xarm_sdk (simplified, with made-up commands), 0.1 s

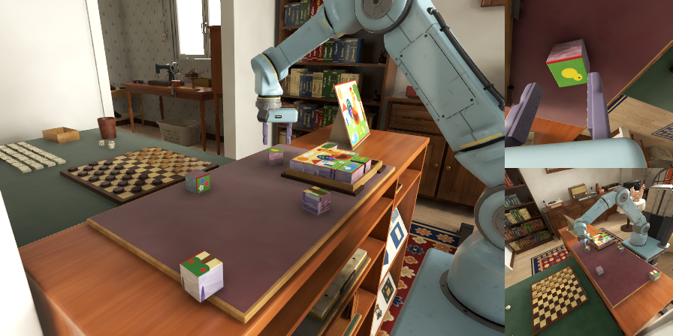R 614 -80 83, 0 1 -100, 76 65 0, 52. Base. Camera 125 609 309, 58 -74 -34, -78 -62 0
arm.set_servo_cartesian([614.2, -80.3, 82.8, 179.8, -0.3, 130.2])
arm.set_gripper_position(612)
base.move(0.0, 0.0, 0.0)

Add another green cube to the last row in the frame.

arm.set_servo_cartesian([614.2, -81.7, 73.8, 179.8, -0.3, 130.7])
base.move(0.0, 0.2, 0.0)
